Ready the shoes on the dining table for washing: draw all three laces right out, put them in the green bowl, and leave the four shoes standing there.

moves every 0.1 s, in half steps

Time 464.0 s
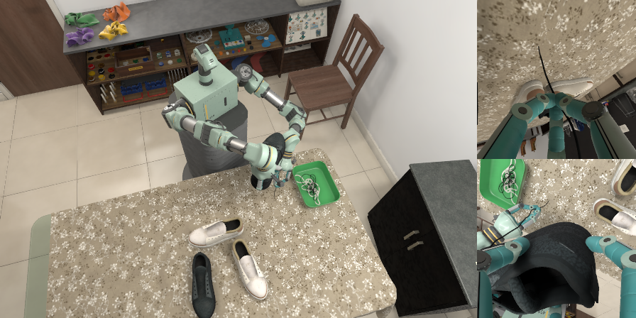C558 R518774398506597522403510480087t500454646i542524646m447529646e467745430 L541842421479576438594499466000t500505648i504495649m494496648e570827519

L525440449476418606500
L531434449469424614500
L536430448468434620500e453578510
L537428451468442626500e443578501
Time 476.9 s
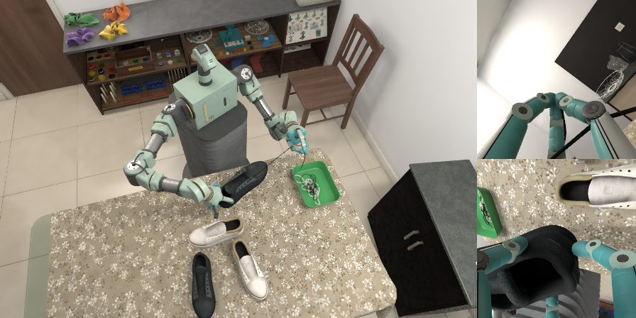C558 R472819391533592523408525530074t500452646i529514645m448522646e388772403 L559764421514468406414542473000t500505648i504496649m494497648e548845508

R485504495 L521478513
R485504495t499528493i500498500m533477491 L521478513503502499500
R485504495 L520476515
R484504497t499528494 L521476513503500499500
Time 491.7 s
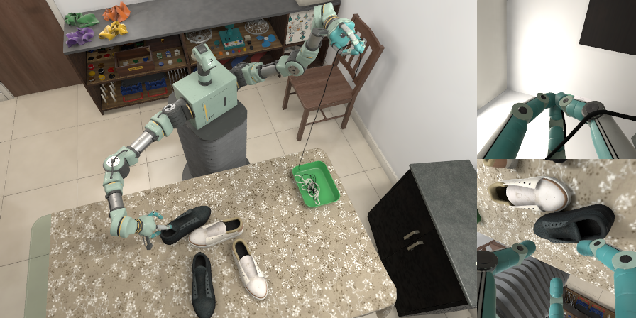C558 R405830365543585530410536527059t500462647i532518647m468519646e360782415 L586658444525484404440575472000t500505648i504496649m494496648e558733519

hold
hold
hold
hold
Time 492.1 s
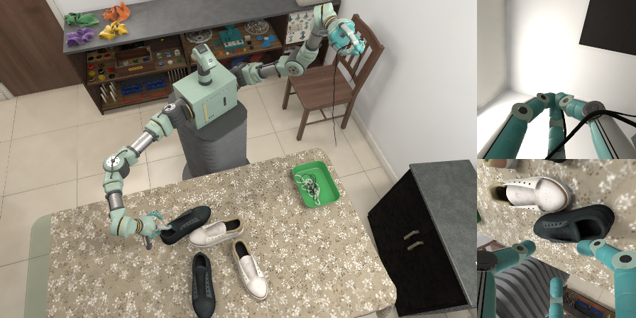C558 R405830365543585530410536527059t500462647i532518647m468519646e360782415 L586658444525484404440575472000t500505648i504496649m494496648e558733519

hold
hold
hold
hold
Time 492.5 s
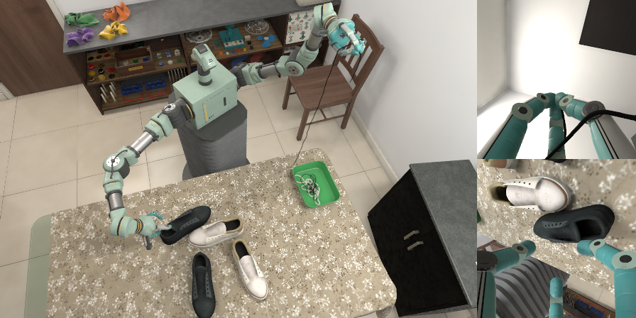C558 R405830365543585530410536527059t500462647i532518647m468519646e360782415 L586658444525484404440575472000t500505648i504496649m494496648e558733519

hold
hold
hold
hold
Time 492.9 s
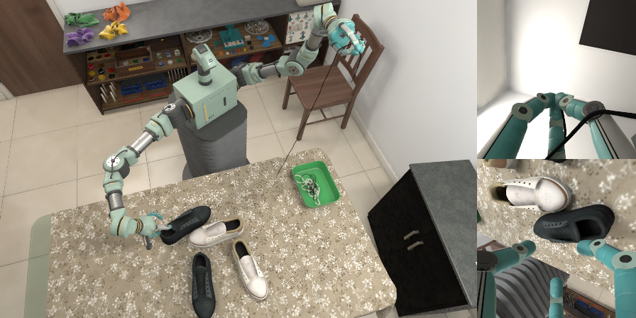C558 R405830365543585530410536527059t500462647i532518647m468519646e360782415 L586658444525484404440575472000t500505648i504496649m494496648e558733519

hold
hold
hold
hold
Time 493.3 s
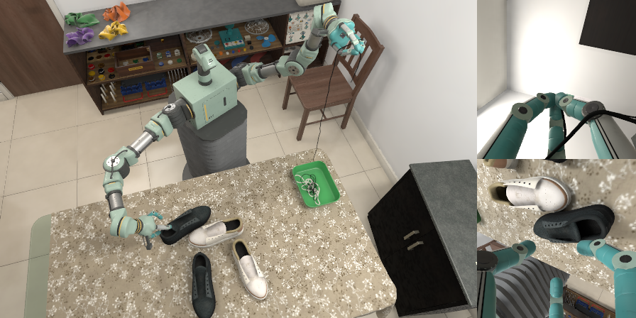C558 R405830365543585530410536527059t500462647i532518647m468519646e360782415 L586658444525484404440575472000t500505648i504496649m494496648e558733519

hold
hold
hold
hold
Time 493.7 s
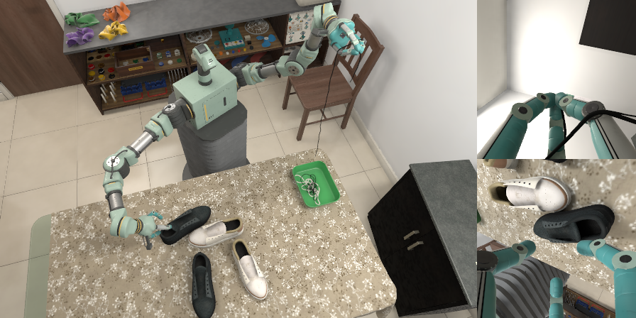C558 R405830365543585530410536527059t500462647i532518647m468519646e360782415 L586658444525484404440575472000t500505648i504496649m494496648e558733519

hold
hold
hold
hold
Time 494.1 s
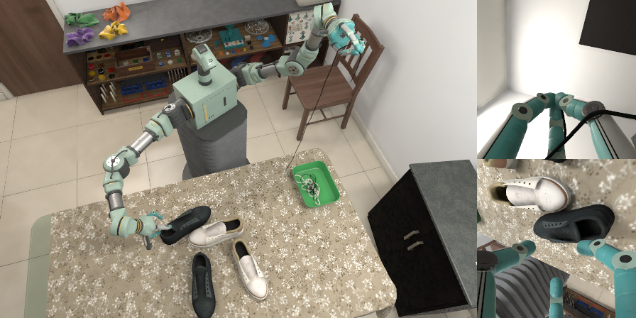C558 R405830365543585530410536527059t500462647i532518647m468519646e360782415 L586658444525484404440575472000t500505648i504496649m494496648e558733519

hold
hold
hold
hold
